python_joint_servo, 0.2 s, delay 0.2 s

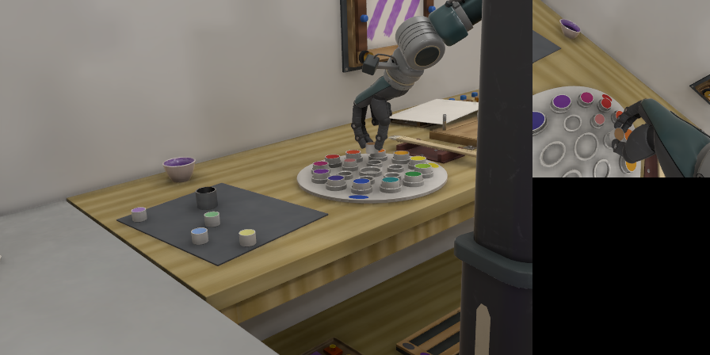R joints 46 56 -90 99 15 -37 71, 488 -204 59, 0 1 -100, 98 17 0, 17, tips 15 32 124, 24 63 125, 6 64 125, -10 42 56, -22 41 51. Torso joints 871. Base. Camera -471 439 372, 87 -37 -31, -41 -91 -7
arm.servo_j([0.804, 0.983, -1.578, 1.728, 0.256, -0.651, 1.248])
arm.gripper.move(0.017)
arm.move_thumb(0.015, 0.032, 0.124)
arm.move_index(0.024, 0.063, 0.125)
arm.move_middle(0.006, 0.064, 0.125)
arm.move_ring(-0.010, 0.042, 0.056)
arm.move_little(-0.022, 0.041, 0.051)
torso.move(0.871)
base.move(0.000, 0.000, 0.000)

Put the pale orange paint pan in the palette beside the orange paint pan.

arm.servo_j([0.780, 0.971, -1.572, 1.686, 0.229, -0.615, 1.254])
arm.gripper.move(0.002)
arm.move_thumb(0.016, 0.046, 0.120)
arm.move_index(0.022, 0.054, 0.123)
arm.move_middle(0.006, 0.058, 0.123)
arm.move_little(-0.021, 0.042, 0.051)
